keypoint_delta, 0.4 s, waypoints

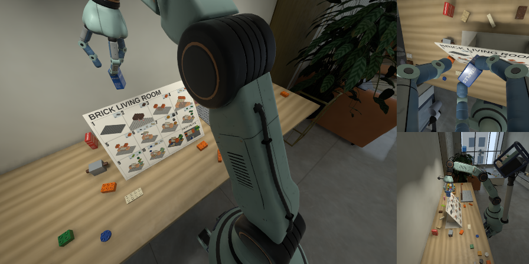R -269 185 428, -36 93 -6, 92 37 14, 40, tips 0 -27 145, 26 14 146, -25 13 146. Base. Head -36 49. Camera 1529, 0 75 66, 100 0 0

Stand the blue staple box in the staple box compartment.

R500500500515505502487494498t500500500i497500499m504499499 B499448500 E500500
